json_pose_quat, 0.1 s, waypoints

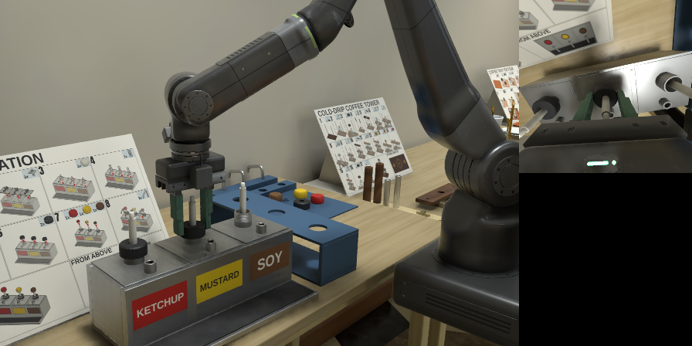R 401 418 149, 0 0 -100, -18 -98 0, 43. Base. Camera -300 997 503, 66 -70 -28, -73 -69 1
{"arm": {"position": [0.401, 0.418, 0.149], "rotation": [0.001, 0.996, -0.089, 0.001], "gripper": 0.043}, "base": [0.000, 0.000, 0.000]}

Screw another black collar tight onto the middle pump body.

{"arm": {"position": [0.401, 0.417, 0.146], "rotation": [0.000, 0.909, -0.417, 0.001], "gripper": 0.037}, "base": [0.000, 0.000, -0.001]}
